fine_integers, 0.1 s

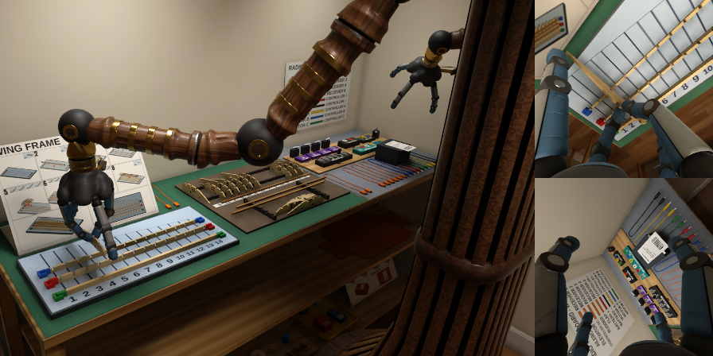R 485 -592 1093, 49 -41 -77, 11 90 -41, 195, tips 0 -110 179, 109 0 179, 0 109 179, -109 0 179. L 540 723 869, 0 -1 -100, 2 -100 1, 0, tips 0 8 178, 128 0 172, 0 -8 179, -116 0 177. Base. Camera -478 1077 1483, 67 -62 -40, -66 -75 5
48484,-59171,109284,-7,25419,-5950,19540,0,-10963,17891,10943,1,17897,2,10943,17897,-10945,2,17896,53992,72336,86851,31311,296,-30,0,0,795,17780,12794,3,17181,-45,-826,17860,-11607,21,17717,0,0,0

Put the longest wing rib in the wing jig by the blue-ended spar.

48492,-59149,109289,-2,25424,-5953,19540,0,-10956,17894,10935,2,17900,2,10935,17900,-10936,3,17900,53508,78153,86641,31419,302,24,0,0,-2132,15443,12946,3,17071,-35,3448,13980,-11598,21,17724,-1,-1,0
